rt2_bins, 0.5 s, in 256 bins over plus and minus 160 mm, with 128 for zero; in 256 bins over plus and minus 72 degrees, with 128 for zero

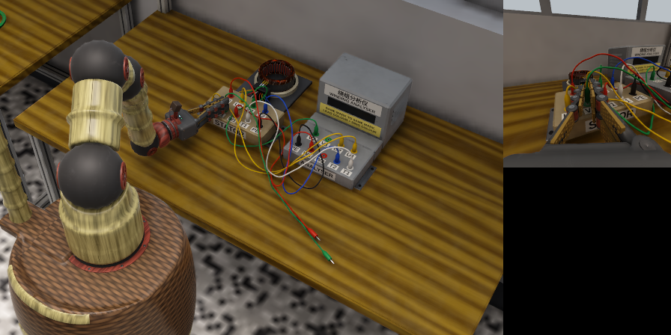R 743 210 84, 95 -31 -1, -31 -95 0, 10. Base. Camera -552 -735 1511, 57 37 -73, 55 -84 1

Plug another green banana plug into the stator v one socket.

0 123 126 109 129 131 127 255 128 128 128
